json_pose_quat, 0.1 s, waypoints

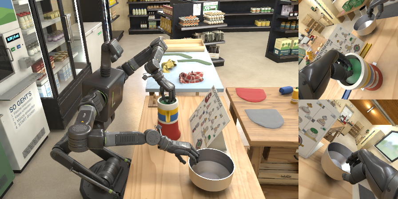R 612 -376 146, 37 6 -93, 91 16 38, 35, tips 15 22 124, 21 72 125, 4 72 125, -13 73 121, -27 75 109. L 437 -4 246, 2 2 -100, -94 35 -1, 8, tips 16 -34 125, 21 -58 125, 4 -57 125, -13 -52 122, -27 -53 110. Base. Camera 678 -1235 922, -24 85 -47, 97 25 -4
{"right": {"position": [0.612, -0.376, 0.146], "rotation": [0.123, 0.631, 0.752, 0.146], "gripper": 0.035, "thumb": [0.015, 0.022, 0.124], "index": [0.021, 0.072, 0.125], "middle": [0.004, 0.072, 0.125], "ring": [-0.013, 0.073, 0.121], "little": [-0.027, 0.075, 0.109]}, "left": {"position": [0.437, -0.004, 0.246], "rotation": [0.015, -0.571, 0.821, 0.003], "gripper": 0.008, "thumb": [0.016, -0.034, 0.125], "index": [0.021, -0.058, 0.125], "middle": [0.004, -0.057, 0.125], "ring": [-0.013, -0.052, 0.122], "little": [-0.027, -0.053, 0.110]}, "base": [0.000, 0.000, 0.000]}

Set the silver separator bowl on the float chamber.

{"right": {"position": [0.612, -0.375, 0.121], "rotation": [0.122, 0.631, 0.752, 0.146], "gripper": 0.036, "middle": [0.004, 0.073, 0.125]}, "left": {"position": [0.438, -0.004, 0.246], "gripper": 0.009, "thumb": [0.016, -0.033, 0.125], "index": [0.021, -0.059, 0.125], "middle": [0.004, -0.058, 0.125], "little": [-0.027, -0.054, 0.110]}}
